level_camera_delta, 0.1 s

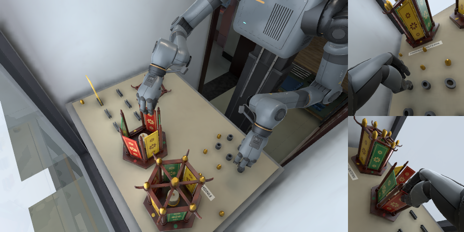R -68 555 451, -6 99 -13, -48 -14 -86, 1, tips 16 37 123, 24 54 125, 6 55 125, -14 43 56. L 277 662 306, 0 100 1, 47 -1 88, 13, tips 16 -32 123, 25 -62 124, 6 -62 125, -13 -40 66. Base. Camera 748, 3 79 61, 100 -4 0

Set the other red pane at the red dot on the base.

R500500500500500500505t500497500i500505500m500504500r500500501 L500500500t500500500i500500500m500500500r500500500 B500500500
